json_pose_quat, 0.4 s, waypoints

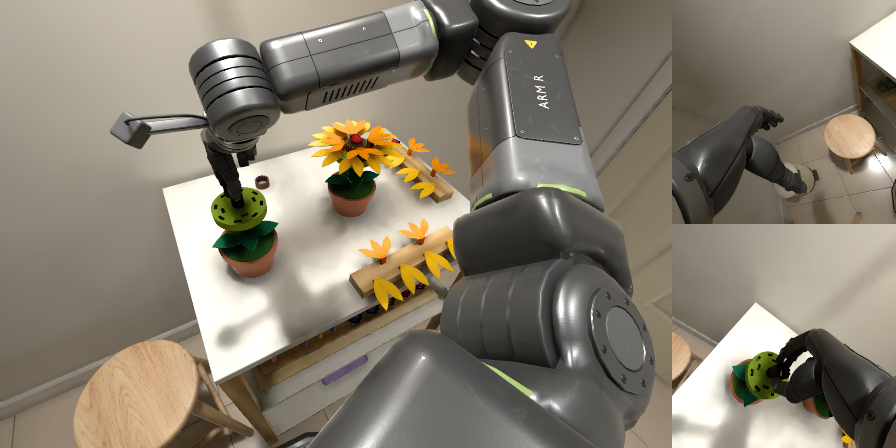R 447 -231 1022, 0 0 -100, 95 -31 0, 23, tips 16 27 124, 24 65 125, 6 65 125, -10 41 62, -21 39 57. L 415 260 1095, 0 -1 -100, -99 17 0, 96, tips 15 12 123, 21 -106 124, 4 -106 125, -13 -107 122, -28 -104 102. Base. Head -47 46. Camera 73 -58 1363, 43 -51 -75, -73 -69 4
{"right": {"position": [0.447, -0.231, 1.022], "rotation": [0.000, 0.810, 0.586, 0.000], "gripper": 0.023, "thumb": [0.016, 0.027, 0.124], "index": [0.024, 0.065, 0.125], "middle": [0.006, 0.065, 0.125], "ring": [-0.010, 0.041, 0.062], "little": [-0.021, 0.039, 0.057]}, "left": {"position": [0.415, 0.260, 1.095], "rotation": [0.001, 0.646, -0.763, 0.003], "gripper": 0.096, "thumb": [0.015, 0.012, 0.123], "index": [0.021, -0.106, 0.124], "middle": [0.004, -0.106, 0.125], "ring": [-0.013, -0.107, 0.122], "little": [-0.028, -0.104, 0.102]}, "base": [0.000, 0.000, 0.000], "head": [-0.815, 0.804]}

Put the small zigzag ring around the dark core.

{"right": {"position": [0.454, -0.238, 1.014], "rotation": [0.002, 0.812, 0.584, 0.002], "gripper": 0.020, "thumb": [0.015, 0.028, 0.124], "index": [0.024, 0.064, 0.125], "middle": [0.006, 0.064, 0.125], "ring": [-0.010, 0.040, 0.063], "little": [-0.021, 0.039, 0.058]}, "left": {"position": [0.416, 0.260, 1.095], "rotation": [0.003, 0.646, -0.763, -0.001]}, "base": [0.000, 0.001, -0.001], "head": [-0.814, 0.804]}
